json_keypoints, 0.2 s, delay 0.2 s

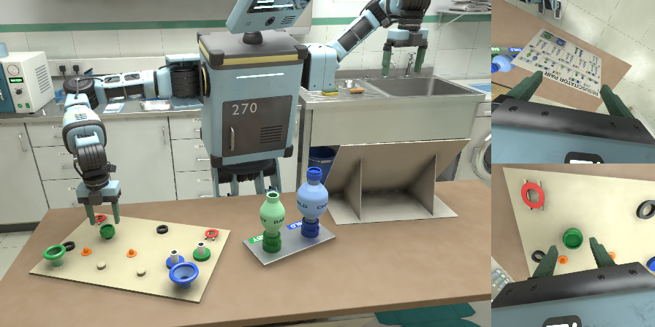R 296 -559 75, 0 0 -100, 23 97 0, 61. L 339 391 463, 0 0 -100, 0 100 0, 110. Base. Camera 1298 -424 700, -86 27 -43, 30 95 -1
{"right": {"points": [295.1, -558.9, 195.2, 286.3, -598.4, 75.2, 304.8, -519.7, 75.1]}, "left": {"points": [339.3, 390.7, 582.7, 339.1, 455.9, 462.8, 339.1, 325.9, 462.6]}, "base": [0.0, 0.0, 0.000]}

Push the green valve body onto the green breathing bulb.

{"right": {"points": [294.4, -558.4, 184.4, 285.5, -597.9, 64.4, 304.0, -519.2, 64.4]}, "left": {"points": [339.5, 390.8, 582.2, 339.2, 456.0, 462.3, 339.2, 326.0, 462.2]}, "base": [-0.1, -0.2, 0.000]}
